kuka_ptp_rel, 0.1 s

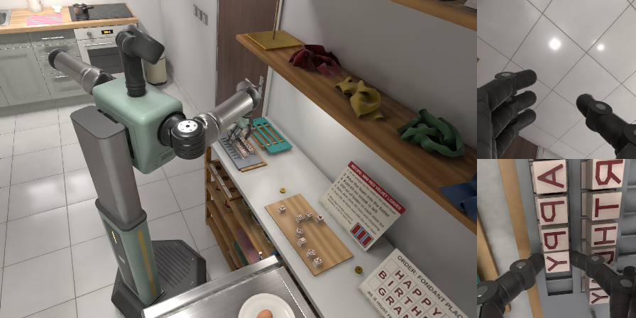R joints 93 0 -121 53 -67 25 -10, 631 -47 70, -6 2 -100, -91 41 6, 21, tips 0 -20 144, 23 85 143, 0 19 147, -23 77 145. L joints 46 99 -88 84 -49 9 0, 250 698 -4, -1 0 -100, -19 98 0, 40, tips 0 29 145, 23 -28 147, 0 -28 147, -23 -28 147. Torso joints 803. Base. Camera -474 -857 1104, 60 45 -66, 64 -76 6

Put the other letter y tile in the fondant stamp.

R: PTP_REL {A1 0.13, A2 0.19, A3 0.06, A4 0.24, A5 -0.04, A6 -0.02, A7 0.00}
R: GRIP(21.6)
L: PTP_REL {A1 0.01, A2 0.06, A3 0.01, A4 0.11, A5 -0.01, A6 -0.06, A7 0.04}
L: GRIP(40.0)
